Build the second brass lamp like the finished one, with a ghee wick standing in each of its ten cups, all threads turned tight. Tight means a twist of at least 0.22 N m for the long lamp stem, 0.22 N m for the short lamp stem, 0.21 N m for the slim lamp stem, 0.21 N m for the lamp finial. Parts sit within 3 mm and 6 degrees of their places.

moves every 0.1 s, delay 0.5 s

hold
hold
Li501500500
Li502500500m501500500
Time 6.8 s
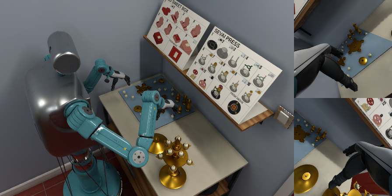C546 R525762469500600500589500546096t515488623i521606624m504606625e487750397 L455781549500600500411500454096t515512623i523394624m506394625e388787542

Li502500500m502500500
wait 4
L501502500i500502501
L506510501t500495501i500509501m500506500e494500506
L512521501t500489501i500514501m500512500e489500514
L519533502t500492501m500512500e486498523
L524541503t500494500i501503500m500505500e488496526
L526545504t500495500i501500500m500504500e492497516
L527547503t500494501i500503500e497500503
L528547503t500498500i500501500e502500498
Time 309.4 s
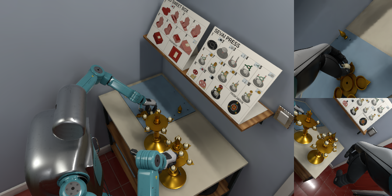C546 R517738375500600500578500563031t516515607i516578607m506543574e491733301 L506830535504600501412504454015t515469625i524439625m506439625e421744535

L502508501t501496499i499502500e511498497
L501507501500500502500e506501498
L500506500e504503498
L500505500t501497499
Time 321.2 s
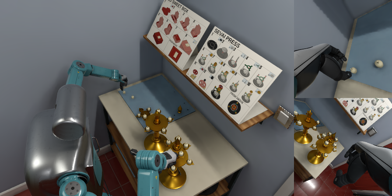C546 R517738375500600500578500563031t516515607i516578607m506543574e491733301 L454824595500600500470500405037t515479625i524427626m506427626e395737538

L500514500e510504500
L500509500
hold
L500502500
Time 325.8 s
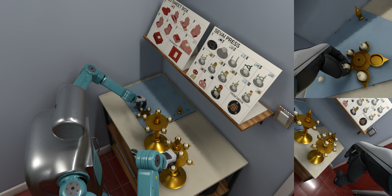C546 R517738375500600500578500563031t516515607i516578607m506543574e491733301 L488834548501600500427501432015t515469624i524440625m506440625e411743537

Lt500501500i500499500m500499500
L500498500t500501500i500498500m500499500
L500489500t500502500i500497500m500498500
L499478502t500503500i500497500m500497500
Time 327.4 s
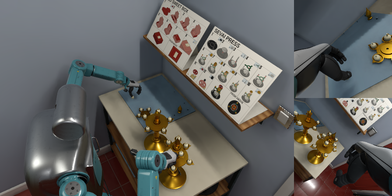C546 R517738375500600500578500563031t516515607i516578607m506543574e491733301 L475820573500600500414500449038t515480624i524427625m507427625e396736538

hold
hold
hold
hold
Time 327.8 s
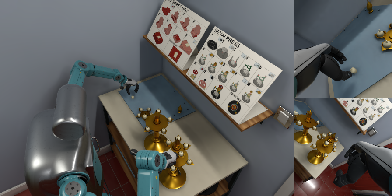C546 R517738375500600500578500563031t516515607i516578607m506543574e491733301 L472824581500600500412500453038t515480624i524427625m507427625e398738538

hold
L499500499
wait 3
L501511500
L501522500
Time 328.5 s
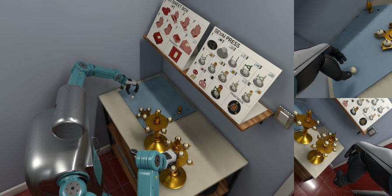C546 R517738375500600500578500563031t516515607i516578607m506543574e491733301 L472824581500600500411500454038t515480624i524427625m507427625e398738538

L501524500
L501520500
L500514500
L499509500
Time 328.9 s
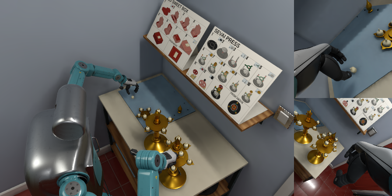C546 R517738375500600500578500563031t516515607i516578607m506543574e491733301 L471825581500600500411500454038t515480624i524427625m507427625e399739538

L500505500
hold
L500500500
hold
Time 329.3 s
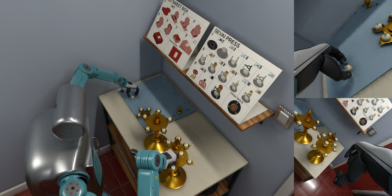C546 R517738375500600500578500563031t516515607i516578607m506543574e491733301 L472834580500600500411500454038t515480624i524427625m507427625e404743537

hold
Lt500494500i500504500m500505500
hold
Lt500494500i500504500m500506500
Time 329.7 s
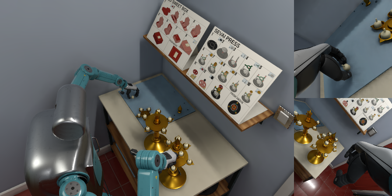C546 R517738375500600500578500563031t516515607i516578607m506543574e491733301 L472836581500600500411500454038t515480624i524427625m507427625e404744537

Lt500495500i500504500m500506500
Lt500496500i500504500m500506500
Lt500496500i500504500m500506500
Lt500496500i500504500m500506500
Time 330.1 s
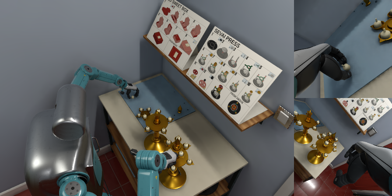C546 R517738375500600500578500563031t516515607i516578607m506543574e491733301 L472836580500600500411500454030t515476624i524430625m507431626e404744537

Lt500496500i500504501m500506500
Lt500501499i500504500m500500499
Li500505500
Li500506500
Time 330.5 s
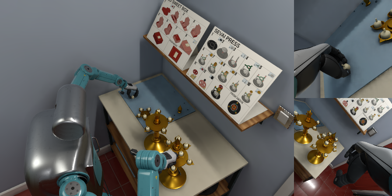C546 R517738375500600500578500563031t516515607i516578607m506543574e491733301 L472836580500600500411500454019t515470625i524434625m507438626e404744537

Lt500498500i500501500m500501500
Lt500493499i500501499m500503499
Lt501491499i499501499m499504499
L500498500i499503499
